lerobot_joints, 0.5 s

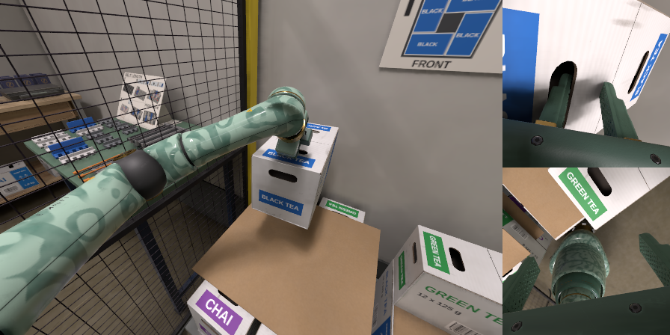R joints 51 137 -36 132 -81 90 -158, 274 -449 742, -1 1 -100, -65 -76 0, 110. L joints 97 16 -68 80 71 -92 -14, 719 44 743, 73 -14 -67, 66 -13 74, 32. Torso joints 223. Base. Head 17 33. Camera 205 26 996, 80 25 -55, 29 -96 0
{"right_j1.pos": 50.9, "right_j2.pos": 136.9, "right_j3.pos": -35.5, "right_j4.pos": 131.9, "right_j5.pos": -81.4, "right_j6.pos": 90.2, "right_j7.pos": -157.9, "right_grip.pos": 100, "left_j1.pos": 96.8, "left_j2.pos": 15.7, "left_j3.pos": -67.8, "left_j4.pos": 80.1, "left_j5.pos": 71.1, "left_j6.pos": -91.9, "left_j7.pos": -13.9, "left_grip.pos": 29, "t1.pos": 223.4, "forward.pos": 0.0, "left.pos": 0.0, "turn_left.pos": 0.0, "pan.pos": 17.1, "tilt.pos": 33.2}

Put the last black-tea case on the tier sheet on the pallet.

{"right_j1.pos": 51.4, "right_j2.pos": 137.2, "right_j3.pos": -36.2, "right_j4.pos": 132.0, "right_j5.pos": -81.5, "right_j6.pos": 90.0, "right_j7.pos": -158.2, "right_grip.pos": 100, "left_j1.pos": 96.4, "left_j2.pos": 16.6, "left_j3.pos": -67.9, "left_j4.pos": 82.9, "left_j5.pos": 68.7, "left_j6.pos": -91.4, "left_j7.pos": -12.3, "left_grip.pos": 26, "t1.pos": 224.1, "forward.pos": -26.5, "left.pos": -17.0, "turn_left.pos": -1.7, "pan.pos": 17.0, "tilt.pos": 33.1}
